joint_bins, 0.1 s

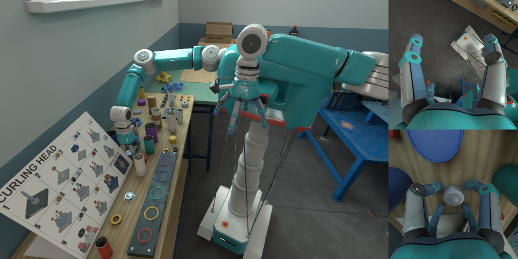R joints 49 79 -77 85 -89 59 134, 416 -522 13, 0 0 -100, 48 88 0, 55, tips 0 -34 123, 34 0 123, 0 34 123, -34 0 123. L joints 106 23 -66 78 -76 100 -10, 418 -23 356, 0 0 -100, 0 -100 0, 126, tips 0 73 123, 73 0 123, 0 -73 123, -73 0 123. Torso joints 528. Base. Camera 930 87 663, -73 -37 -57, -46 89 2

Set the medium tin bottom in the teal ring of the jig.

128 128 128 128 128 128 128 88 128 135 128 122 128 128 128 122 128 134 128 128 128 128 128 128 128 128 128 255 128 128 128 128 128 128 128 128 128 128 128 128 128 128 128 128
